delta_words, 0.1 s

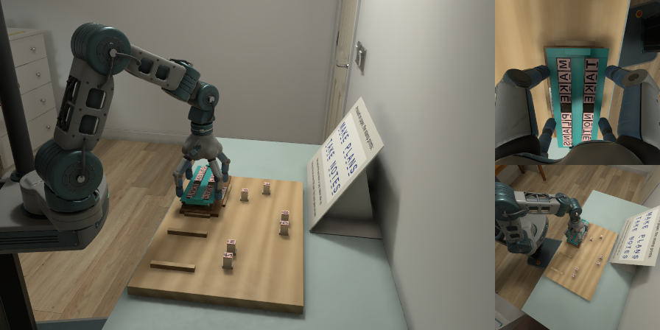R -109 564 1037, 0 100 -1, -63 1 78, 129, tips 0 -75 157, 74 0 158, 0 73 158, -76 0 158. Base. Camera 635, 1 43 90, 100 -3 0

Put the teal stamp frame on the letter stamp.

R down 9 close 15t500506501i489500501m500489501r510500501
